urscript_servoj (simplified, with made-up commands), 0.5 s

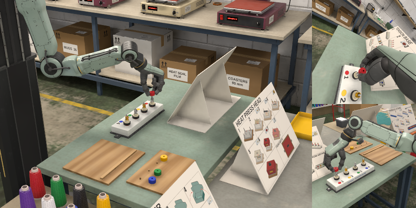R joints -31 5 102 23 -77 -38, 453 337 112, 0 0 -100, 34 94 0, 19, tips 20 36 149, 30 75 150, 8 75 149, -13 51 68. Torso joints 836. Base. Camera 1587 -1248 988, -52 74 -43, 82 57 -2
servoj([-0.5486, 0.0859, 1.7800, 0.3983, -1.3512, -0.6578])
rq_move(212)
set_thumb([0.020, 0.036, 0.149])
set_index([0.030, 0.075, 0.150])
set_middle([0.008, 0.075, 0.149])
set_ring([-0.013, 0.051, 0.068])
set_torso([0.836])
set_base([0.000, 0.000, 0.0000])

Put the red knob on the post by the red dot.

servoj([-0.5469, 0.0798, 1.7592, 0.4015, -1.3271, -0.6696])
rq_move(245)
set_thumb([0.021, 0.047, 0.146])
set_index([0.030, 0.069, 0.148])
set_middle([0.007, 0.071, 0.149])
set_ring([-0.013, 0.050, 0.069])
